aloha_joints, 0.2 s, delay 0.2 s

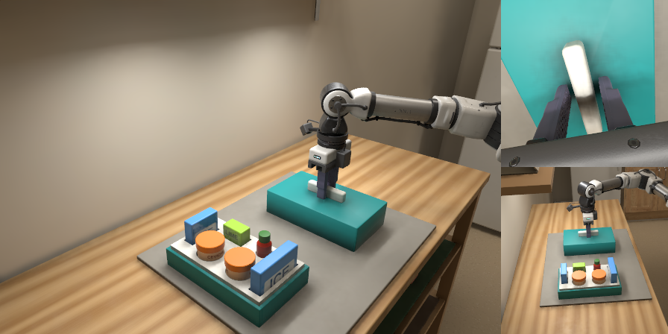R joints 68 98 -82 108 -80 95 36, 700 -111 950, 0 0 -100, 8 -100 0, 32. Torso joints 603. Base. Camera 229 606 1413, 64 -63 -43, -69 -72 1
[1.187, 1.707, -1.439, 1.878, -1.400, 1.656, 0.632, 0.29, 0.603, 0.000, 0.000, 0.000]

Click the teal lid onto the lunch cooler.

[1.186, 1.707, -1.439, 1.876, -1.399, 1.656, 0.631, 0.00, 0.603, 0.000, 0.000, 0.000]
